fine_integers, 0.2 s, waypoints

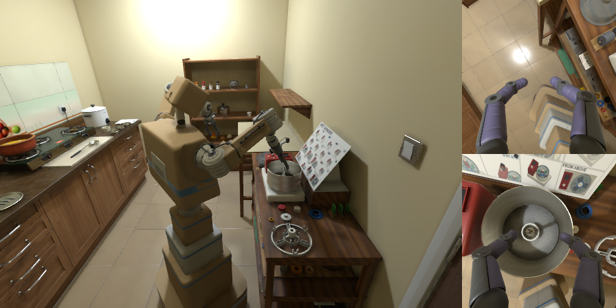R 536 -199 219, 40 -23 -89, -48 -88 1, 72, tips 0 -44 146, 0 44 146. L 401 339 282, 31 14 -94, 42 -91 0, 38, tips 0 27 146, 0 -27 146. Base. Camera -362 -916 822, 53 73 -43, 80 -60 -4
53576,-19941,21931,28454,-7270,6931,7171,0,-4441,14624,0,4390,14630,40055,33901,28184,-29565,-6504,-5197,3790,0,2727,14625,0,-2723,14641,0,0,0

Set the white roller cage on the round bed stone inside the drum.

49202,-24316,23646,27308,-10325,5984,7182,0,-4434,14628,0,4407,14628,40055,33907,28200,-29555,-6498,-5207,3844,0,2726,14629,0,-2775,14635,-3,-5,2
